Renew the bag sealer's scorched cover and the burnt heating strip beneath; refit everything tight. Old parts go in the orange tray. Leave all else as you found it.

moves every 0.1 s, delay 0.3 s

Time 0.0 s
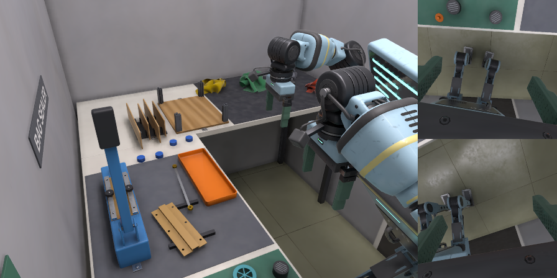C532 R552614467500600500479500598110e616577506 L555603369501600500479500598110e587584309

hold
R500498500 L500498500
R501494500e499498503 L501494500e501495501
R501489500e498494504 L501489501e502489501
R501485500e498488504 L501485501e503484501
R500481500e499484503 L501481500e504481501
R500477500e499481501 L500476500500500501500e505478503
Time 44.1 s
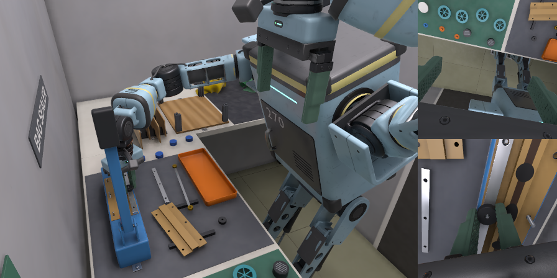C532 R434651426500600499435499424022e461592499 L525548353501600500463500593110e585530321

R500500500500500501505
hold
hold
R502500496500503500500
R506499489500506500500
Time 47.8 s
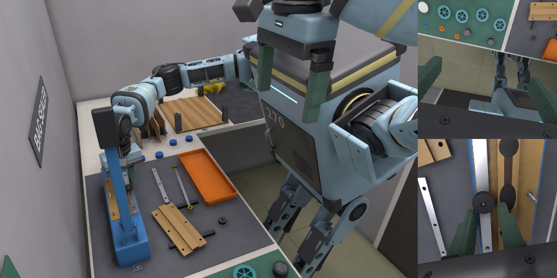C532 R432651430499600499415499447027e461592502 L525548353501600500463500593110e585530321

R492500501e500496497
R483501520e498495513
R485500525
R494500517
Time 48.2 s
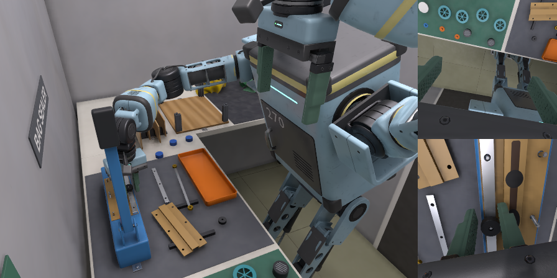C532 R437651422499600499416498447027e462593496 L526548353501600500463500593110e585530321

R508500499
R517500481
R514499475
R506500483
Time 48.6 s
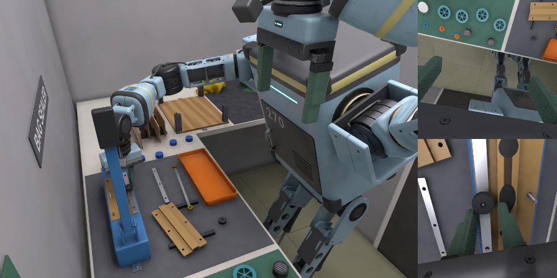C532 R432651430499600499415499447027e461591502 L525548353501600500463500593110e585530321

R492500501
R483501520
R485501525
R494500517
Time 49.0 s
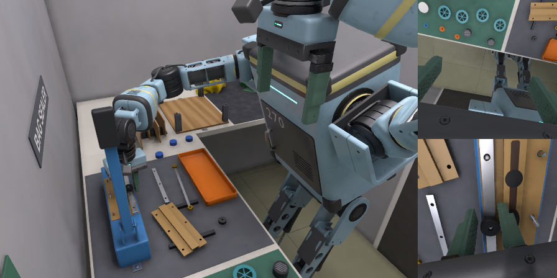C532 R437651422499600499416498447027e461592496 L525548353501600500463500593110e585530321

R507500499
R517500480
R514500475e501498480
R505500484
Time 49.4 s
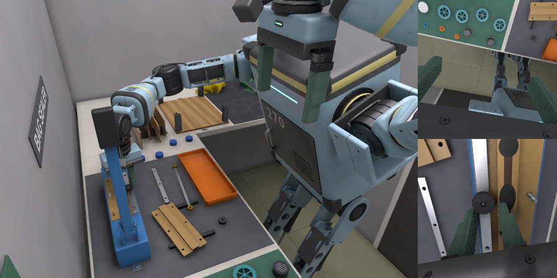C532 R432651430499600499415499447027e461592502 L525548353501600500463500593110e585530321

R491500501
R483500520
R487500520
R499500503
